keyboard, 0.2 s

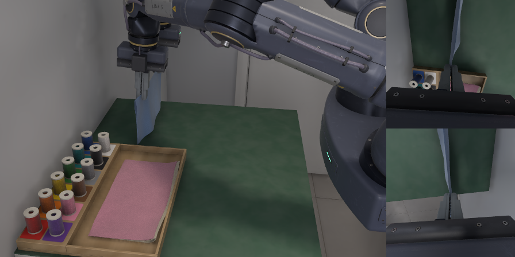R -96 441 1093, -7 100 1, -99 -7 13, 2. L -121 442 925, -8 100 1, 99 8 -13, 2. Base. Camera 570, 0 50 86, 100 -1 0

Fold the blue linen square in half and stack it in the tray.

R> d10 r18 s7 x2 L> d10 r18 s7 x2
